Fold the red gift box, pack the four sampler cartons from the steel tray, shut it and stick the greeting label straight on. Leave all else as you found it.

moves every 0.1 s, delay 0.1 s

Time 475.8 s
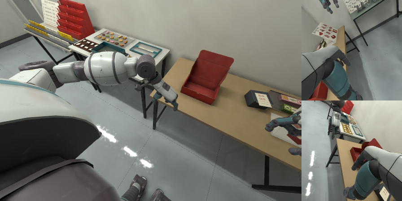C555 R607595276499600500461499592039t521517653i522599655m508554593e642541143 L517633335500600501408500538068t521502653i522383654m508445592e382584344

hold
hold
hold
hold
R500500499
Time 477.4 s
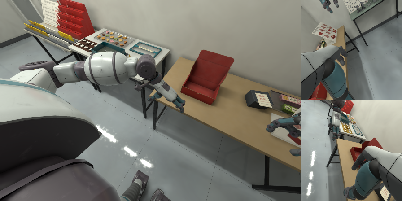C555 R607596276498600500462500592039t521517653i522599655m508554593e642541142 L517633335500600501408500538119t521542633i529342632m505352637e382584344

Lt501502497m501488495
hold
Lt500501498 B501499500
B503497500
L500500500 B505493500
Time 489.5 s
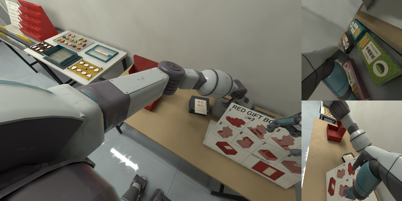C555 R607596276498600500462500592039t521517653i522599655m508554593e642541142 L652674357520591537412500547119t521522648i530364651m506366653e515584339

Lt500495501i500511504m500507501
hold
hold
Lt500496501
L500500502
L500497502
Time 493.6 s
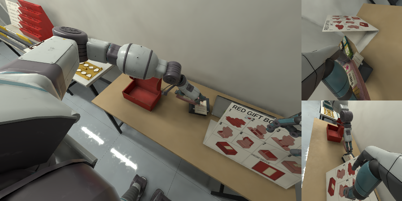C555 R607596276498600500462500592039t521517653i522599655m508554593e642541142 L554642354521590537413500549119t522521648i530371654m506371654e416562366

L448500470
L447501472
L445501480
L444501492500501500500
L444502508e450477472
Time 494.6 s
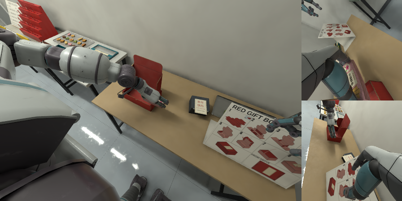C555 R607596276498600500462500592039t521517653i522599655m508554593e642541142 L501644354522591536414500551119t522521648i529371654m506371654e367550342

L455503538
L463504544
L471504551
L478505551
L489502534500500500500
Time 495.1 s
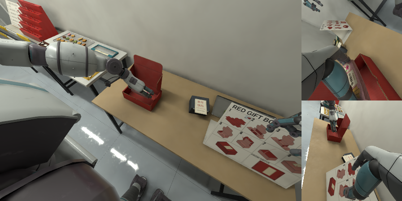C555 R607596276498600500462500592039t521517653i522599655m508554593e642541142 L480646378522591536415500552119t522521648i529371654m506371654e357546333

L496501513
hold
hold
hold
hold
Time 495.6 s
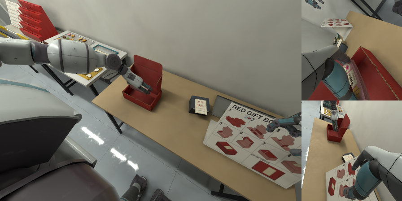C555 R607596276498600500462500592039t521517653i522599655m508554593e642541143 L479646382522591536415500552119t522521648i529371654m506371654e357546334

L500501501
hold
hold
L501500499
hold
hold
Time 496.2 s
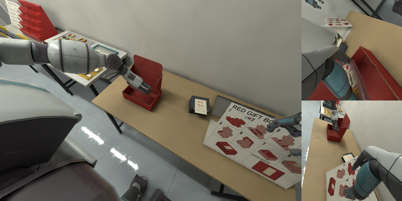C555 R607596276498600500462500592039t521517653i522599655m508554593e642541142 L479647382522591536415500552119t522521648i529371654m506371654e357546334

hold
hold
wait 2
L503513505
L506527510e516507516
L509535513
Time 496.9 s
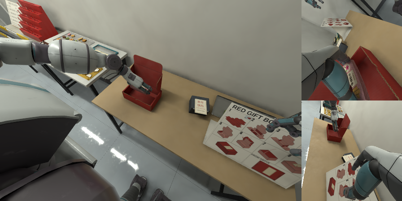C555 R608596276498600500462500592039t521517653i522599655m508554593e642541143 L480650383522591536415500552119t522521648i529371654m506371654e361548337

L510532516
L509532515
L508531514
L505526509
L503521504
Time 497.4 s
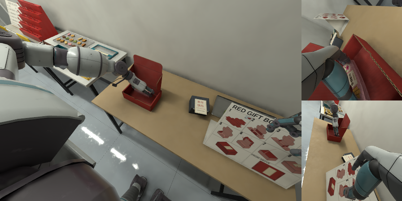C555 R607596276498600500462500592039t521517653i522599655m508554593e642541142 L485667390522591536415500552119t522521648i530371654m506371654e370555344

L500517501
L500515500i500504501
L500509500t499500500i500499499m500498498e504501503
Lt500505497i501486493m500489494
Lt500508495i501484490m500487492
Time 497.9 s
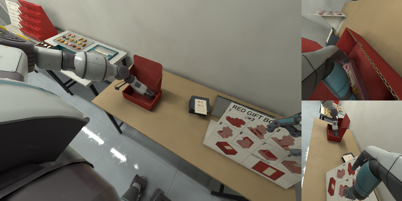C555 R607596276498600500462500592039t521517653i522599655m508554593e642541142 L485674391522591536415500552119t521523647i529369653m505369653e372558346

Lt501507495i501486491m500486492
Li500493495
Lt500501498i500498498
hold
hold
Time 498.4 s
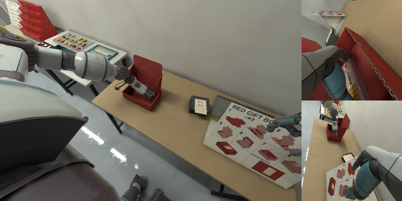C555 R607596276498600500462500592039t521517653i522599655m508554593e642541142 L485674391522591536415500552119t522529642i530354643m505353644e372558346

Lm500501500
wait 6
L498483497
L496467494
L493458490
L492462484t500502499i500499499m500499499
L495466481
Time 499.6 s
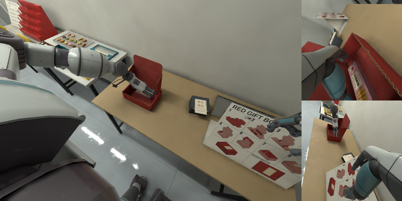C555 R607596276498600500462500592039t521517653i522599655m508554593e642541142 L484663388522590536415500552119t522529642i530354643m505354644e367553342

L501471477i500499500
L515482470498501501500
L529492462498501502500e509497509
L540495460497501502500
L544490464
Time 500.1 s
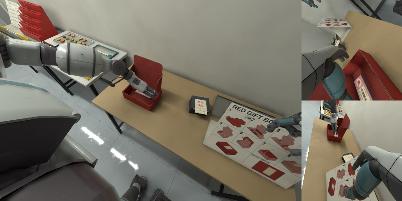C555 R608596276498600500462500592039t521517653i522599655m508554593e642541142 L490651372521591535415499553119t522529642i530353642m505353643e365548341

L545485468497500501500
L547480471497500501500
L547477474e532499525
L548477475498501501500
L549478478498501501500
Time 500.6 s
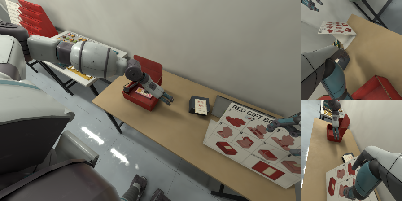C555 R607596276498600499462500592039t521517653i522599655m508554593e642541142 L513642356519593531415499553119t522529642i530353642m505353643e380549352

L551482481497501501500
L554491491497501501500e551502528
L556499501498501501500
L557505508498500501500
L557508511498500501500
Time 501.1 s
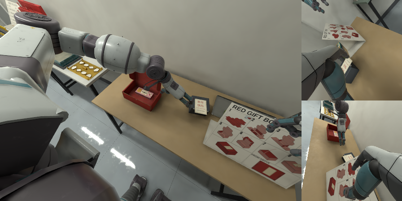C555 R607595276499600499462500592039t521517653i522599655m508554593e642541142 L536637350517595527416499554119t522529642i530353642m505353643e400550363

L556510512498500501500
L555510513498501500500e557507512
L555509513498501500500e557506509
L556508512e557507506
L556508511499500501500
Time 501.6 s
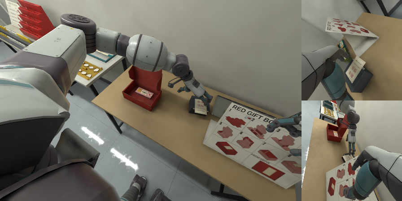C555 R607596276499600500462500592039t521517653i522599655m508554593e642541142 L565641356514596523416499555119t522529642i530353642m505353643e430554370

L556508511498500501500
L557507511498500501500
L557507510e557512494
L556507510499501500500e557511492
L556506510499501500500e557512488
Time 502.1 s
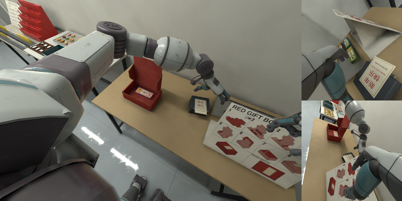C555 R607596276499600499462500592039t521517653i522599655m508554593e642541142 L594645360512597519417499555119t522529642i530353642m505353643e460560369

L557508509498500501500e558515484
L557507507499500501500e560514480
L554511497499500501500e558514477
L551512485499500500500e554512474
L546514473499500500500e548511474
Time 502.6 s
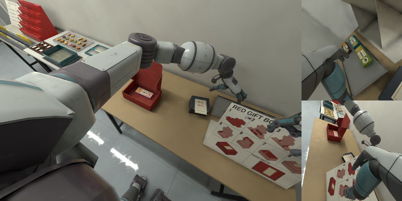C555 R607595276499600499462500592039t521517653i522599655m508554593e642541142 L623649362509598515417500556119t522529642i530353642m505353643e490567360

L540517465499501501500e543511474
L537518461499501501500e540511473
L535516463e536510473
L523510476500500500500
L508506490
